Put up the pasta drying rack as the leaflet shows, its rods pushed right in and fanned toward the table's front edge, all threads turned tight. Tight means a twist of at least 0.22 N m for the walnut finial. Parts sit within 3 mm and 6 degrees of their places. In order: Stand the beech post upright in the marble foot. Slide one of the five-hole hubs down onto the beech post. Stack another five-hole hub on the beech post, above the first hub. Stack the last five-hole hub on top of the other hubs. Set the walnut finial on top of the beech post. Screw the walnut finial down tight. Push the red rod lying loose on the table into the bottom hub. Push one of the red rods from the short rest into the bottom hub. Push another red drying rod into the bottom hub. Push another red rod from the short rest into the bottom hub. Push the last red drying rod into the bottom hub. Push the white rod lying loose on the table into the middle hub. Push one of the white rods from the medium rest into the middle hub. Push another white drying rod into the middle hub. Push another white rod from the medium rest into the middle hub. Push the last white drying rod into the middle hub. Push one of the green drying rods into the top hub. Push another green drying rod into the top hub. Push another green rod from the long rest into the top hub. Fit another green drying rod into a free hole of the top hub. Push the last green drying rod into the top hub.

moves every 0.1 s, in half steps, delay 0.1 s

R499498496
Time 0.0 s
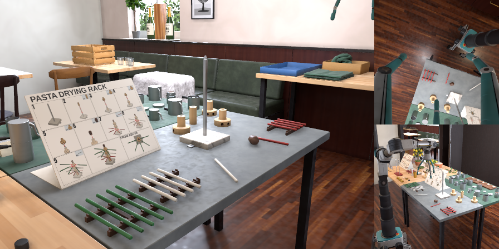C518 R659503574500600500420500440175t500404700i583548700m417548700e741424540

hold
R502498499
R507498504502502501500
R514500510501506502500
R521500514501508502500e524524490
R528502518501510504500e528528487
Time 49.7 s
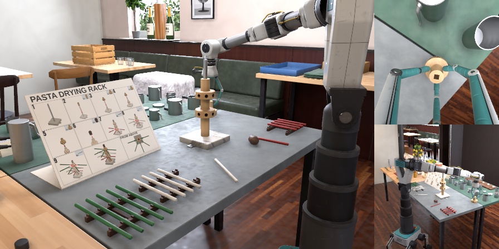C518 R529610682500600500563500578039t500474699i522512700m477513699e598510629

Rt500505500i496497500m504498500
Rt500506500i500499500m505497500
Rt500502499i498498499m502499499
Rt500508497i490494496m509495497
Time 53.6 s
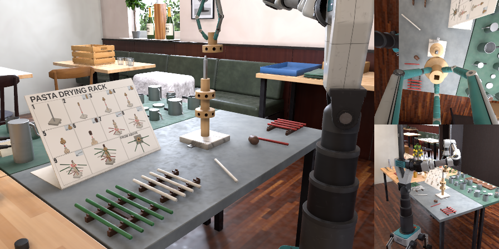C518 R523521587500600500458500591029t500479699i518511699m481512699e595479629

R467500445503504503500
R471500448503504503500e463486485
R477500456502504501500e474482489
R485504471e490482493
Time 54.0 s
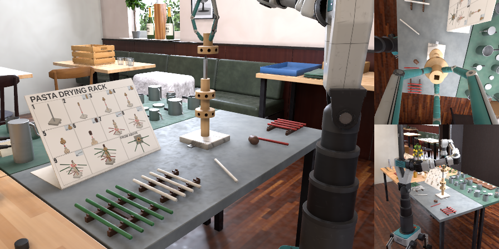C518 R518521580499600502460498592029t500479699i518511699m481512699e588478626

R492506483e499490498
R498512491e506498502
R499514496
R501518496501500502500
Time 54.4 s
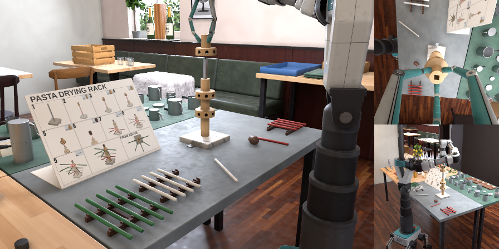C518 R516523577499600502461498592029t500479699i518511699m481512699e586475625

R501520496
R501522496t500515496i477488491m522487491
R503522497500500500500
R502516499
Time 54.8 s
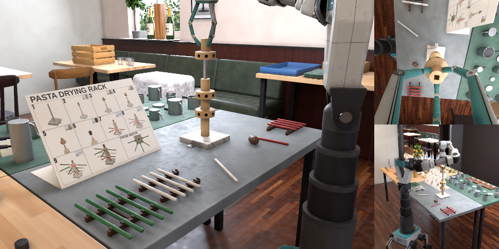C518 R516527577498600502461497592029t500479699i517511699m481511699e587476625

hold
hold
hold
R501508496
R501520496
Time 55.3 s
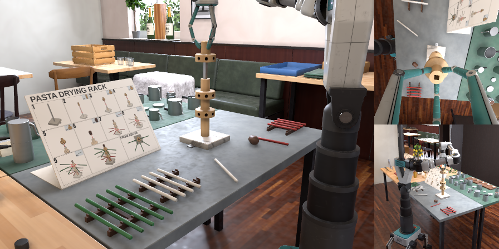C518 R516528577499600502461498592029t500479699i517511699m481511699e587477626

R501546496498498499500
R501566498
R502576499497496497500
R502570499
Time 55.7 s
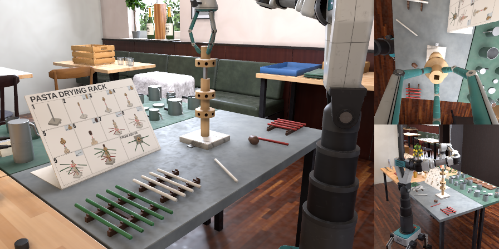C518 R516536577499600501460498592029t500479699i517511699m481511699e588481627

R503552497498496499500
R501534496
R501516496
R501506496
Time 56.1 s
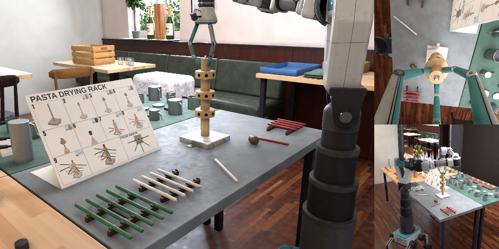C518 R516545577500600500458500591029t500479699i517511699m481511699e588484627

hold
Ri478487492
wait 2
Rt500508498i489493496m511494496
Rt500501500i499500500m500500501
R503498497t500499500i501501500m499500500
R502496499t500498500i501501500m499500500
R502484499t500498500i502500500m499501500
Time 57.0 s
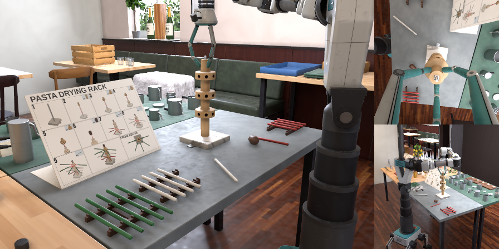C518 R516546577499600500458500591032t500478699i519512699m479512700e588485627

R503470497t500497500i502501500m498501500
R505450489t500492500i508504500m493504500e499478496
R510440478t500492500
R523442455
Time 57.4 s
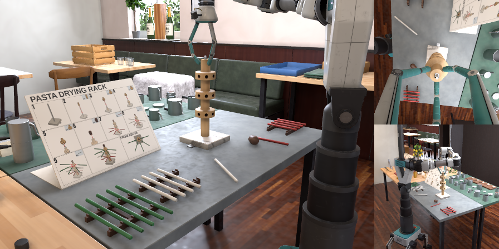C518 R517542577500600500458500591041t500473699i522514700m476514700e588483627

R535458433500496500500t500499500i501500500m499500500
R544486431501486498500
R549516445501474498500
R555554467501456498500
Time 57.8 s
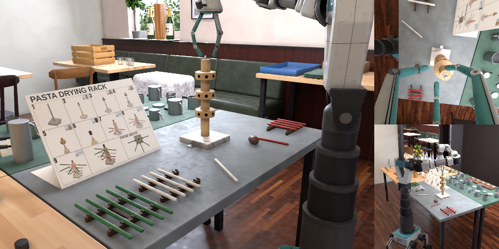C518 R521535569499600500456499590051t500468699i527516700m472516700e586480626

R561586484498442499500
R570616495498426499500e563552526
R577634499500414500500
R583644500500408500500
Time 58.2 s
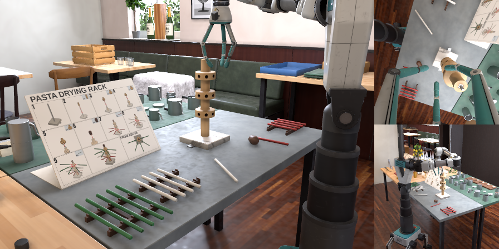C518 R530547565500600500432500574050t500468699i527516700m472516700e591485628

R585648499500404500500
R587648499500404500500
R587648499500404500500e574548510
R586646497500404500500e568538509
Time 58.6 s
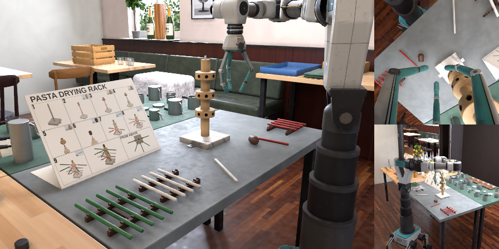C518 R543571566500600500404500529050t500468699i527516700m472516700e602495631

R584642498500406500500
R576630496500414500500
R567612498500426500500
R552588498500442500500
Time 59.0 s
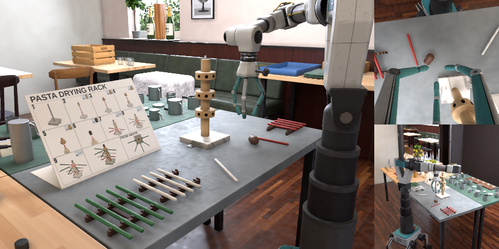C518 R557595566500600500403500477050t500468699i527516700m472516700e611501632

R540564499500458500500
R525540499500472500500
R515522498500484500500
R507510498500492500500
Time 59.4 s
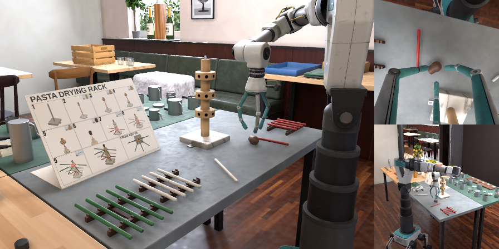C518 R564608566500600500413500450050t500468699i527516700m472516700e614505632

hold
hold
hold
hold
hold
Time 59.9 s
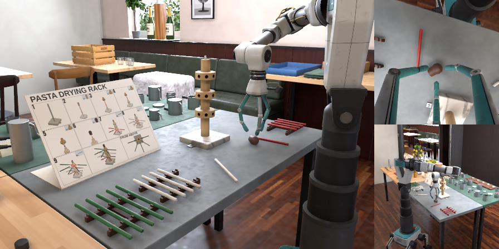C518 R565609566500600500415500447050t500468699i527516700m472516700e615505632

hold
R501510496
R501522498500498500500
R501538498500496500500
R499548498500494500500t500502500i498498500m503499500
R499544498t500505500i496497500m505498500
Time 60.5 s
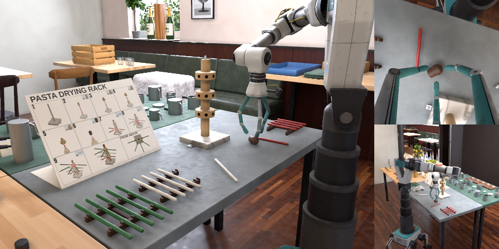C518 R565612566500600500415500447050t500468699i527516700m472516700e613506632

R501534498i496497500
R501518498t500504500i495498500m504497500
Rt500504500i495498500m504497500
Rt500504500i495498500m504497500
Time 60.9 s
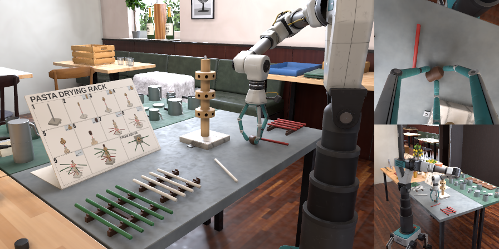C518 R565619566500600500416500445039t500474699i523513700m477513699e611509632

Rt500504500i500499500m505498500
Rt500502500i496497499m504498499
Rt500507497i489493496m510494496
Rt500509497i485492495m512492495
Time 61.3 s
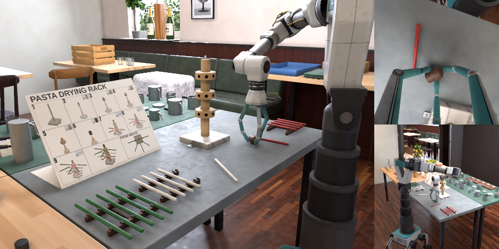C518 R565619566500600500416500445035t500476700i521512700m480512700e611509632

Ri486493496
Ri487494496
R501496496
R501486496
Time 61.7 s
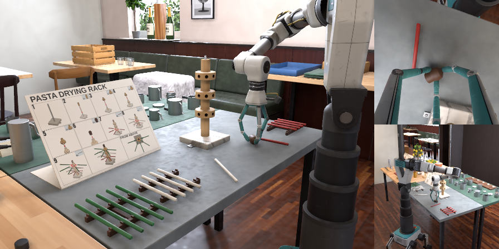C518 R565619566500600500416500445033t500477699i519511699m480511699e611509632

R499470498
R496442505501504504500
R490420514499512512500
R479406530494528528500
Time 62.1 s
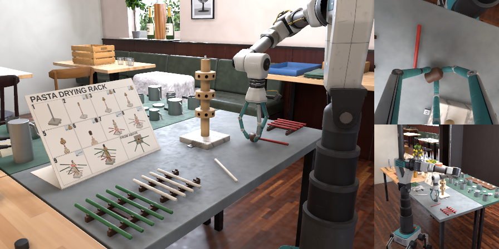C518 R564614567499600500416499446033t500477699i519511699m480511699e615506632

R470404548490544543500
R456404569480560557500
R446402583471570567500
R438396589462574570500e726464426
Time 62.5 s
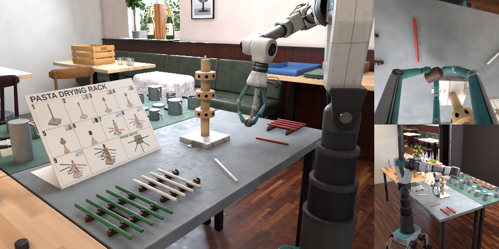C518 R559601573480598497409480464033t500477699i519511699m480511699e635500631

R434390588457570571500t500511497i486491495m515492495
R431378576460558562500t500512497i484490495m517491495
R430370564463546552500t500513496i483490494m517490494
R436370542459540549500e572506451
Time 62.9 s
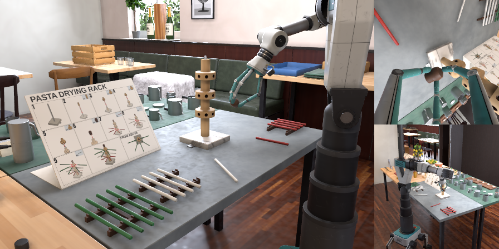C518 R544580588440579492420441513032t500477699i519511699m480511699e670495618

R447378525455538550500e565512452
R467408507459530545500
R482438497466522534500
R492464492472516525500
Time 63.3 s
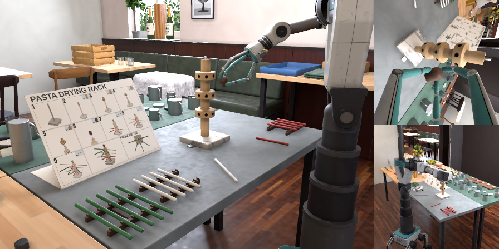C518 R535560593420559490442430542032t500477698i519511699m480511699e679496612

R494474490475512522500t500510497i486492495m514491495e533532470
R499476489477512523500t500508498i489493496m512493496
R497476489478512521500e543616443
R496476486478512521500e541650428
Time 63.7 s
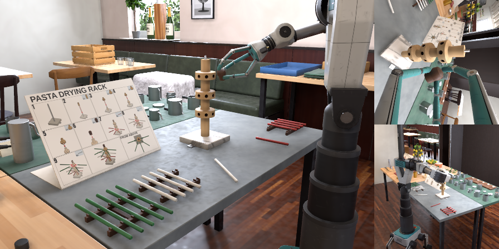C518 R534555593414549489453430554032t500477698i519511699m480511699e683499608

R491452473470512527500e536682406
R490418456456514538500e529674394
R487390442449512542500
R486380438454510537500
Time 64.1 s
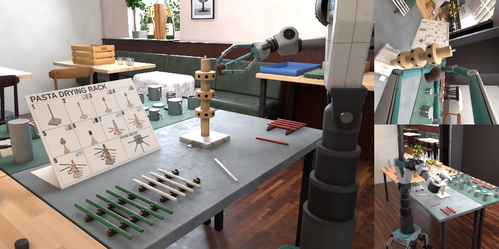C518 R533548590407534489468435569032t500477698i520511699m480511699e690523595

R480398447466506526500
R469430460479504517500
R461460470487502511500e465448567
R455478475492500508500e453452572
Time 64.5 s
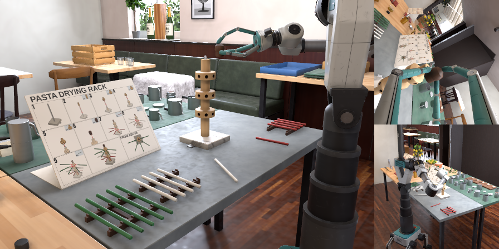C518 R530530581402515488482447583032t500477698i520511699m480511699e689527594

R446492477495500505500e443506557
R441502481e434560536
R446506487t500509498i487494496m512492496e440570523
R461506491t500511497i485493495m514491495e458540517
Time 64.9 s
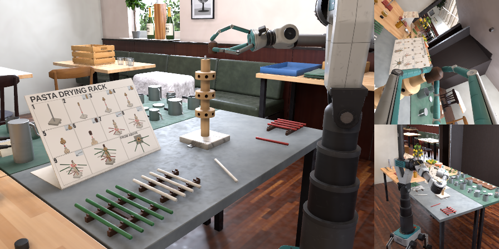C518 R523528578401510487484450585032t500477698i520511699m480511699e681526603

R479502494t500512497i484492495m516490495e480508513
Rt500509498i489494496m512493496e494496507
R495498495i489494497
hold
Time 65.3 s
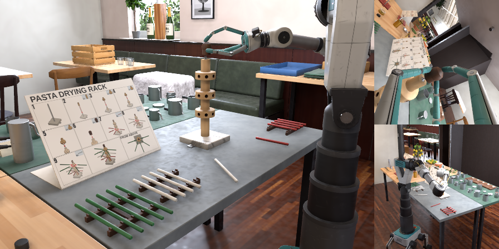C518 R518529578401511488484450585032t500477699i519511699m480511699e675533605

Ri489493497
hold
hold
hold
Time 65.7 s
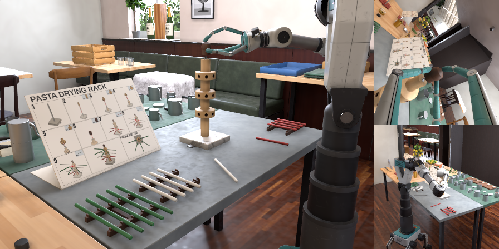C518 R518529578401511488484450585032t500477699i519511699m480511699e675534605

hold
R496498493
hold
hold
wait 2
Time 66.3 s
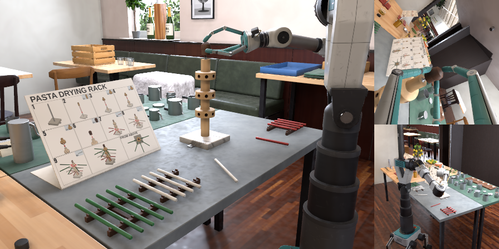C518 R517529578401511488484450585032t500477699i519511699m480511699e675534605

R497496495
R495494495
R495496495501500502500
R496500493
R498504493
R499506496
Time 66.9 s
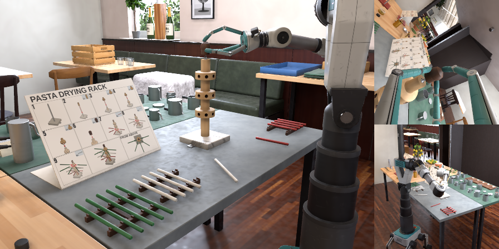C518 R517529577401510488484450585032t500477699i519511699m480511699e674535605

R499508496
R499508496
R500508494
R499508496
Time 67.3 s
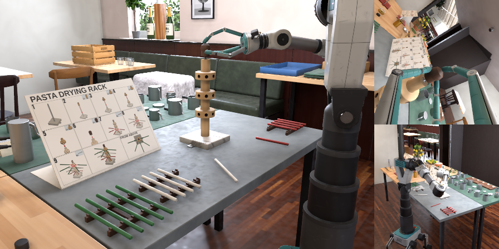C518 R517531577401510488484450585032t500477699i519511699m480511699e675534605

R497508495
R497506495
R497504495
hold
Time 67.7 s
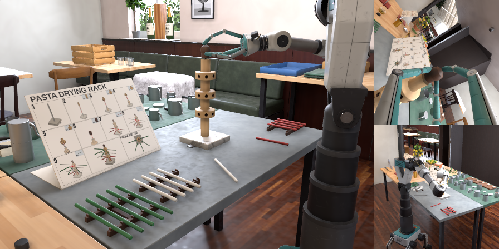C518 R517532577401510488484450585032t500477699i519511699m480511699e675534604

Ri488492496m513491496
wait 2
R500500494t500505499i493496498m507495498
Rt500501500i499500500m501500500
R502500494t500499500i501500500m499500500
R502498494501500498500t500498500i501500500m499500500
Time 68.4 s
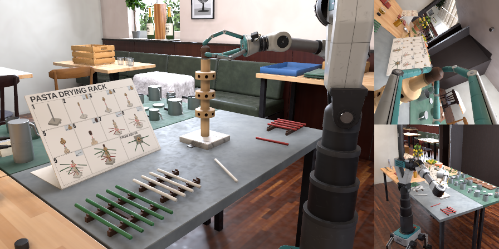C518 R517533577401510488484450585035t500477699i520513700m479512699e675534604

R499496496500500492500t500497500i501500500m498500500
R495492495502500484500t500497500i501500500m498501500
R493488494505500468500t500492500i508504499m493504499
R491484493507500452500i509504500m493504500e438434574
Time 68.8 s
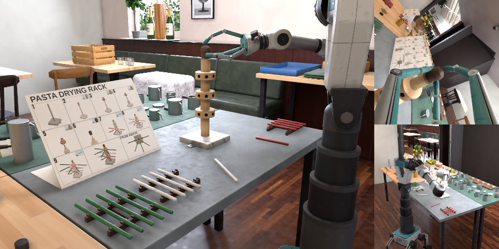C518 R517533577402517488481450585043t500471699i524514700m476514699e673534606

R491480495508500434500t500495501i506503500e401378611
R489478495512500420500t500498501e362324630
R488478497516498413500m499501500
R487476496521496410500
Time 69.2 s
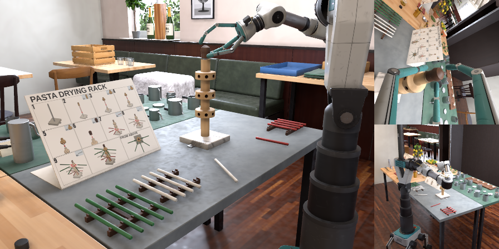C518 R517533577414549488464456582055t500466700i530517700m471516699e660519620

R485478494523492409500
R482478491524486407500t500502500i498499500m502499500
R480482490523482409500
R478484490520480412500t500506498i492495498m508496498
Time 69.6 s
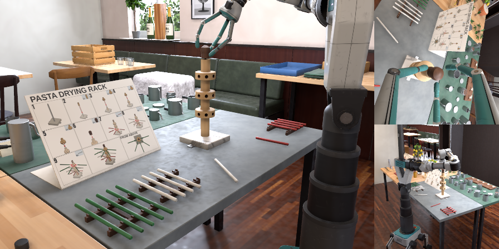C518 R516532578450586494441471575054t500467700i529517700m471517699e629483631

R482488491517482424500t500503500i497498500m503499500
R486492492511486437500t500504499i496498499m504498499
R491494493508490457500t500499501i501500501m499500501
R497496495504494472500t500504501i496498501m503498501
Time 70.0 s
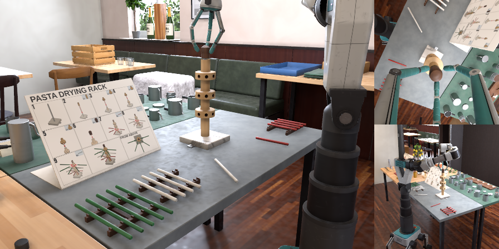C518 R516532577491600499426494567043t500472699i524514699m476514699e600462625

R501496496502496486500t500503501i497498501
Rt500505500i495498500m504498500
R501498498t500506500i495497500m500499500
Rt500506500i495497500
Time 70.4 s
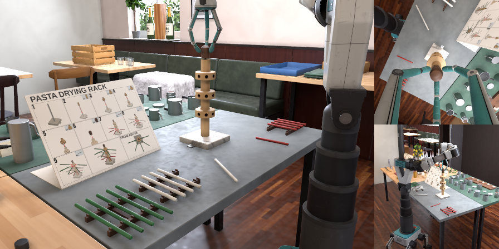C518 R516532577500600500424500565036t500476700i520512700m478513700e593459622

Rt500502499i498499499m502498499
Rt500506497i492496497m510494497
Rt500511496i487493495m515492495
Ri488493496m514493496
R502498499i488493496m513493496
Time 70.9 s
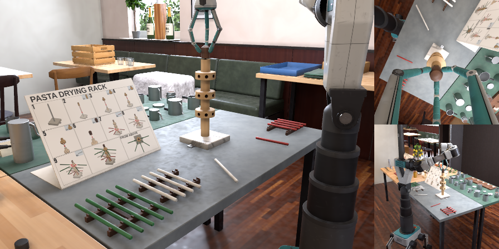C518 R516532577500600500424500565032t500477699i518510699m479513699e593460622

R504498499i487493496m513492496
Rt500511497
Rt500512497i486492495m514492496
Rt500513496i484491494m516490495
Rt500514496i482490493m517489494
hold
R502496499500516500500t500516495i479489492m519488493e506496502
R502496499500560500500m520487493
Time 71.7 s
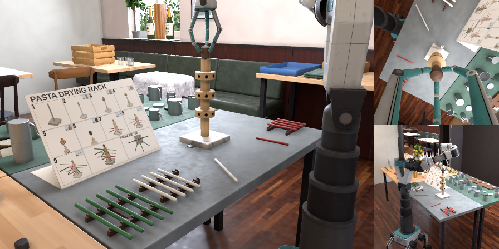C518 R516532577500600500424500565032t500478699i518510699m479513699e593460622

R502496499500602500500e507484496
R502496499500632500500i478489492e506494500
R502496499500644500500
R502496499500648500500
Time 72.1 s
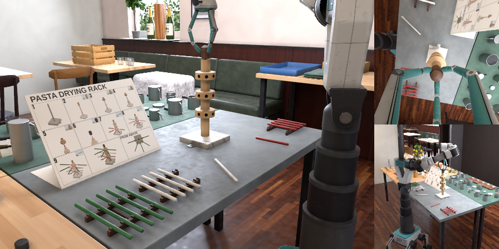C518 R516532577500600500469500595031t500478699i519510699m480513699e593458621

R504496499500648500500
R503496497500648500500e501506502
R503496497500648500500
R503496497500648500500
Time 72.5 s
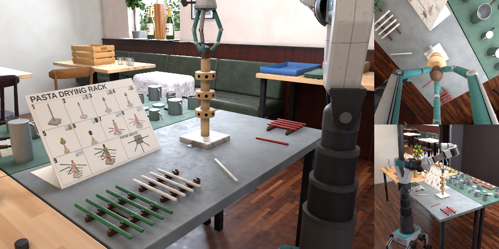C518 R516532578500600500539500592031t500478699i519510699m480513699e594457621

R504496495500648500500e501504502
R504496495500648500500
R504496495500648500500i477490492m519486493
R504496495500648500500
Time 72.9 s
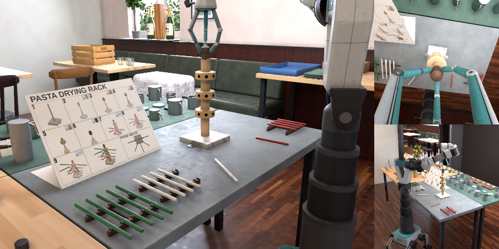C518 R516532578500600500595500533031t500478699i519510699m480513699e594457621

R502496494500648500500e499510504
R502496494500646500500
R502496494500646500500
R500496494500646500500e501510504
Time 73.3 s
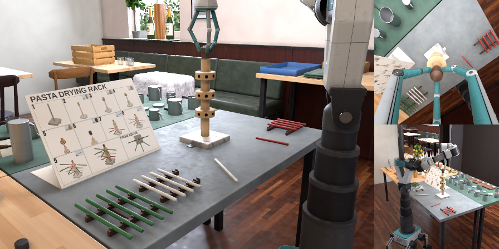C518 R516532578500600500588500452031t500478699i518510699m480513699e594457621

R500496494500648500500
R499496496500648500500
R499496496500648500500
R499496496502648501500e503504503
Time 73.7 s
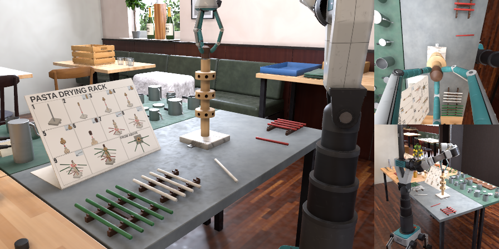C518 R517532578500600500514500401031t500478699i518510699m480513699e593457621

R499496496502648501500
R499496498502648501500i477491492m518485493
R499496498499632502500t500510498i486494496m511491497
R499496498499596502500t500502500i498499500m502499500
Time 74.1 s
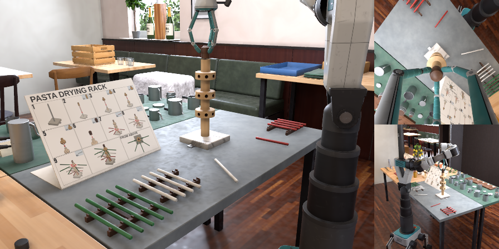C518 R517532577501600500445501417031t500478699i518510699m480512699e593457621

R498496499499538502500t500499500i501500500m500501500
R498498499500466500500t500499500i501501500m499501500
R501498498500406500500t500499499i501501499m498500499e500514506
R501498498500370500500t500498500i501502500m497501500
